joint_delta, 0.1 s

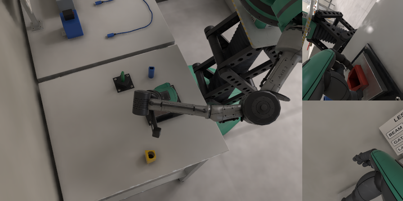R joints 52 58 -26 122 -112 44 -82, 511 -104 452, 23 95 -20, 97 -24 -1, 96, tips 15 -12 123, 21 106 124, 4 106 125, -13 107 122, -28 104 102. L joints 57 47 -60 74 103 -108 -152, 425 252 41, 4 -36 -93, 99 17 -2, 32, tips 14 -14 124, 14 -77 126, 6 -45 63, -10 -43 56, -22 -42 51. Torso joints 317. Base. Camera 582 640 929, -12 -41 -91, -98 19 4

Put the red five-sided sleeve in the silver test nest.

L505505505511506492510502t500502500i500498500m500500500r500500500l500500500 B500500500
